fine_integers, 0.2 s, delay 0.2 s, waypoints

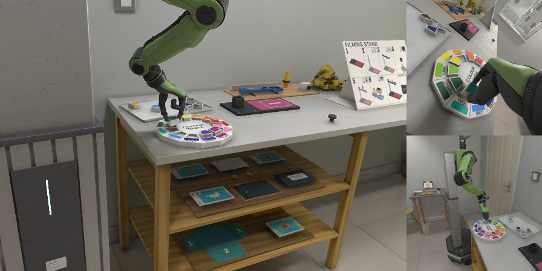R 111 -448 69, -4 -3 -100, -7 -100 3, 17, tips 16 24 124, 16 68 125, 6 45 63, -10 43 56. Base. Camera -940 90 488, 78 -49 -38, -51 -86 6
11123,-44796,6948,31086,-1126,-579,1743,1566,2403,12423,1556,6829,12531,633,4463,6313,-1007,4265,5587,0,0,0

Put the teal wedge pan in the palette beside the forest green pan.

11094,-44779,6027,31118,-1129,-608,287,1700,3797,12117,1719,5541,12149,635,4469,6310,-1005,4268,5580,-1,0,0
